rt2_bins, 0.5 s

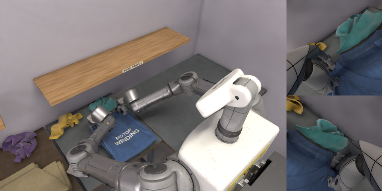R 764 -90 60, -8 1 -100, 99 -7 -8, 24, tips 16 36 131, 24 74 134, 6 77 134, -11 76 131. L 764 103 58, -8 0 -100, -100 -6 8, 4, tips 19 -48 128, 24 -66 133, 7 -70 133, -11 -72 132. Base. Camera -101 453 1139, 57 -47 -67, -64 -77 0

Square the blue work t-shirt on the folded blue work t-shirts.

0 123 128 128 129 134 128 255 130 137 125 127 118 126 128 120 127 128 121 128 124 129 129 127 134 128 237 128 135 131 128 126 129 128 128 129 128 132 128 128 128 128
